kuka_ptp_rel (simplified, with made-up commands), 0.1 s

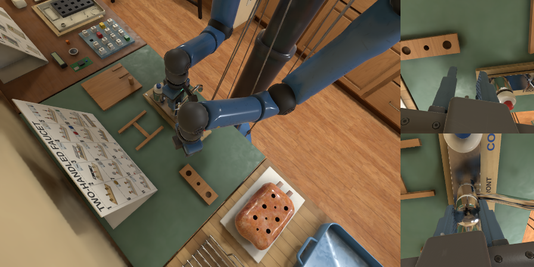R joints 0 -14 126 0 -112 97, 334 -215 992, 0 0 -100, -99 12 0, 35. L joints -35 26 85 0 -111 1, 489 -71 1037, 0 0 -100, -55 -83 0, 32. Torso joints 830. Base. Camera 715 16 1702, -41 -10 -91, -51 85 13

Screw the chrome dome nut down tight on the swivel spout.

R: PTP_REL {A1 -0.01, A2 -0.02, A3 0.01, A4 0.01, A5 0.08, A6 11.96}
R: GRIP(24.7)
